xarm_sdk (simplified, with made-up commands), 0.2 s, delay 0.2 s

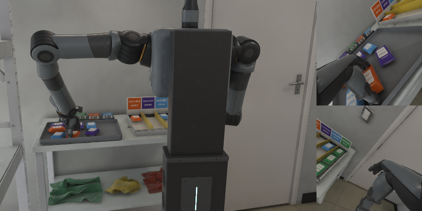R 424 -315 252, 0 0 -100, 100 0 0, 96, tips 17 -13 122, 29 106 123, 6 107 125, -18 107 121. L 347 495 22, 0 -1 -100, -99 13 0, 84, tips 17 3 124, 28 -97 125, 6 -97 125, -13 -41 66. Base. Camera -1057 233 511, 97 -10 -24, -10 -99 2
right.set_servo_cartesian([423.8, -315.1, 252.0, -180.0, 0.0, 90.0])
right.set_gripper_position(850)
right.move_thumb(16.8, -12.7, 121.9)
right.move_index(29.1, 106.0, 123.5)
right.move_middle(5.6, 107.0, 124.6)
right.move_ring(-18.0, 106.8, 121.1)
left.set_servo_cartesian([347.2, 494.8, 21.7, 179.9, -0.3, -97.3])
left.set_gripper_position(740)
left.move_thumb(16.6, 3.4, 123.7)
left.move_index(28.1, -96.7, 124.9)
left.move_middle(5.6, -96.6, 124.8)
left.move_ring(-13.2, -40.7, 66.2)
base.move(0.0, 0.0, 0.0)

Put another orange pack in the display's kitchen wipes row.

right.set_servo_cartesian([424.0, -315.4, 251.8, -180.0, 0.0, 90.0])
left.set_servo_cartesian([347.4, 496.2, 20.6, 179.9, -0.3, -97.2])
left.set_gripper_position(610)
left.move_thumb(16.7, -5.4, 123.8)
left.move_index(27.4, -88.2, 124.4)
left.move_middle(5.6, -87.4, 124.8)
left.move_ring(-13.2, -40.7, 65.2)
